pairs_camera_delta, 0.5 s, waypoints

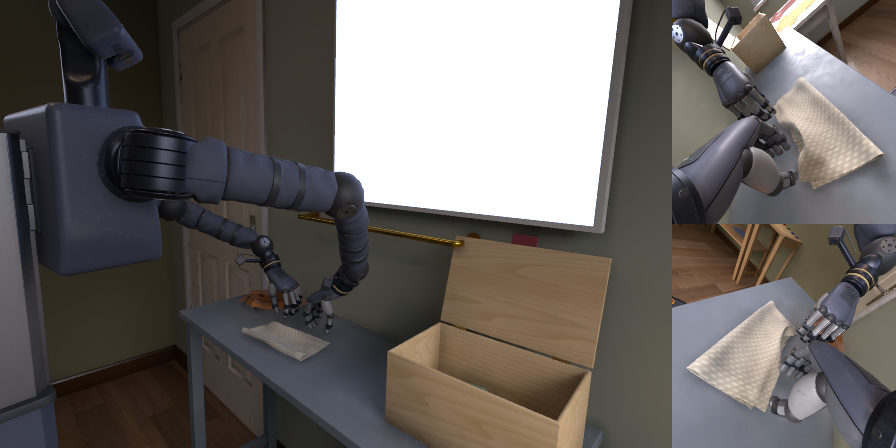R -49 297 1102, -4 99 16, -81 -12 57, 39, tips 15 20 124, 21 74 125, 4 74 125, -13 75 122, -28 77 109. L -169 276 1197, 1 99 14, -75 -9 65, 30, tips 15 -25 124, 21 -69 126, 4 -69 125, -13 -70 121, -27 -72 109. Camera 506, 1 -99 -15

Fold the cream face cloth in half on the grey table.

R: position x=+0 y=+4 z=+0 rotation rx=+0.0 ry=+0.1 rz=+0.0 grip=+1 thumb thumb_x=+0 thumb_y=+0 thumb_z=+0 index index_x=+0 index_y=-1 index_z=+0 middle middle_x=+0 middle_y=+0 middle_z=+0 ring ring_x=+0 ring_y=+1 ring_z=+0 little little_x=+0 little_y=+1 little_z=+0 | L: position x=-2 y=+0 z=-1 rotation rx=-0.5 ry=+5.0 rz=+0.7 grip=-2 thumb thumb_x=+0 thumb_y=-1 thumb_z=+0 index index_x=+0 index_y=+1 index_z=+0 middle middle_x=+0 middle_y=+1 middle_z=+0 ring ring_x=+0 ring_y=+1 ring_z=+0 little little_x=+0 little_y=+0 little_z=+0
